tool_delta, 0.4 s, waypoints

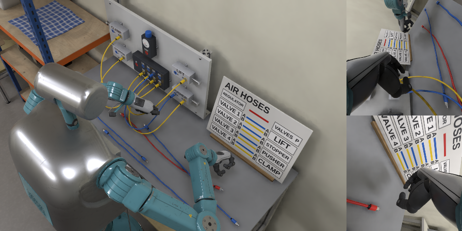R 226 1253 731, 36 88 -30, 73 -7 68, 5, tips 18 32 106, 18 62 108, 6 43 74. L -101 1168 981, 25 90 36, -94 14 31, 5, tips 17 -32 106, 18 -62 108, 6 -43 74. Base. Camera 1337, 0 77 64, 100 0 0

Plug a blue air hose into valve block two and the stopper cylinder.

R500500500500500499499t500500501i500500500m500500499 L500500500500500500501t500500500i500500500m500499501 B459449501
